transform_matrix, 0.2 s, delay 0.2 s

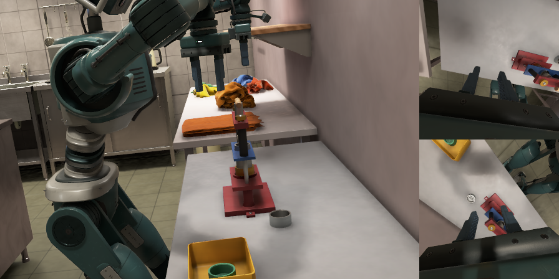R 313 -163 356, 0 -1 -100, -87 50 -1, 48. L 434 295 369, 0 0 -100, 0 -100 0, 38. Base. Camera 320 -1334 496, -2 97 -22, 99 -1 -11
right matrix: -0.501 -0.865 0.001 0.313 -0.865 0.501 -0.013 -0.163 0.011 -0.007 -1.000 0.356; gripper: 0.048
left matrix: 1.000 -0.004 0.002 0.434 -0.004 -1.000 -0.004 0.295 0.002 0.004 -1.000 0.369; gripper: 0.038
base: 0.000 0.000 0.000

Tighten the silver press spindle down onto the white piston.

done
